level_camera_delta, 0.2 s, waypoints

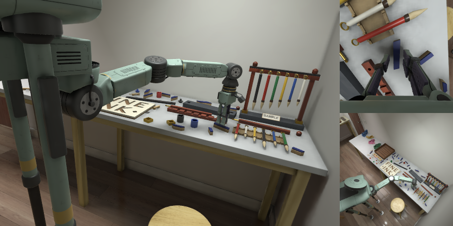R 302 388 971, 0 100 0, -70 0 -71, 34. Base. Camera 1243, 3 36 93, 100 -8 0

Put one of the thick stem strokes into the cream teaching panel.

R498518500
